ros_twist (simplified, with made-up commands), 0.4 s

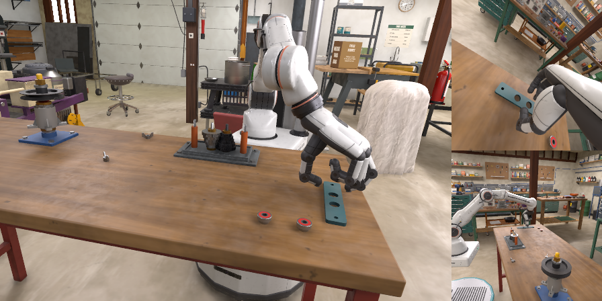R 624 388 31, 0 0 -100, -19 98 0, 28, tips 23 32 155, 23 101 157, 9 62 106, -14 58 94, -30 56 84. Base. Camera 1264 429 334, -84 -41 -35, -46 89 5

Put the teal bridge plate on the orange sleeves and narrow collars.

twist: {linear: {x: -0.003, y: 0.020, z: -0.070}, angular: {x: 0.00, y: 0.00, z: 0.00}}
gripper: {position: 0.029}
thumb: {thumb_x: 0.000, thumb_y: 0.000, thumb_z: 0.000}
index: {index_x: 0.000, index_y: 0.000, index_z: 0.000}
middle: {middle_x: 0.000, middle_y: 0.000, middle_z: 0.000}
ring: {ring_x: 0.000, ring_y: 0.000, ring_z: 0.000}
little: {little_x: 0.000, little_y: 0.000, little_z: 0.000}
cmd_vel: {linear: {x: 0.000, y: 0.000}, angular: {z: 0.000}}
